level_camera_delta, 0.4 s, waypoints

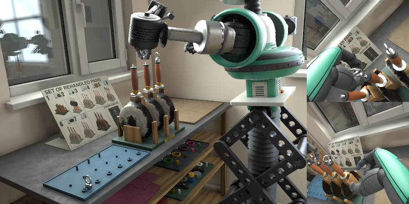R 186 107 1472, -50 47 -72, -82 0 57, 21, tips 14 22 125, 15 72 126, 6 43 74, -10 40 66, -22 39 59. L -42 108 1276, -1 100 -1, 71 0 -71, 13, tips 15 -32 124, 24 -59 125, 6 -61 125, -10 -43 56, -22 -42 51. Base. Camera 490, -1 25 97, 100 6 0

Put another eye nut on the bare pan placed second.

R500500500t500500500i500500500m500500500r500500500l500501500 L501503499501500499487t502478492i498509496m499512495r500500500l500500500 B500500500
